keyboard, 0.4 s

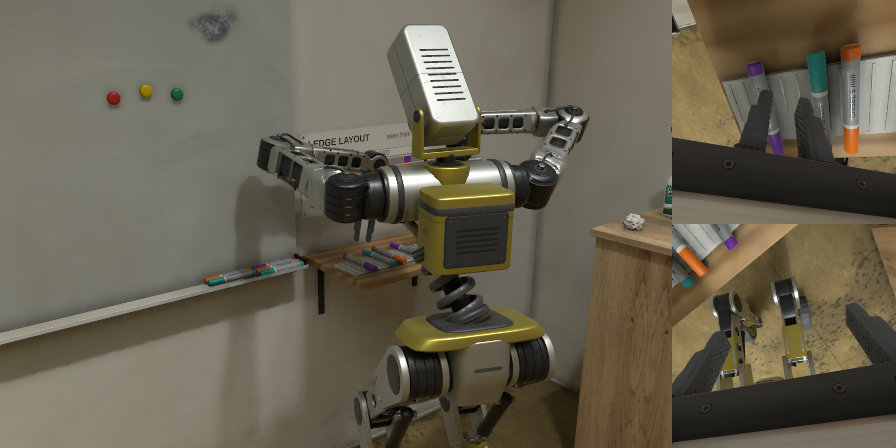R 313 424 1656, 0 100 0, 97 0 24, 110. L 68 534 1715, -15 99 -3, 97 15 19, 23. Base. Camera 608, 0 28 96, 100 1 0

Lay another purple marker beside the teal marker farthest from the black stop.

L> d78 f11 w30 i2 q15 l5
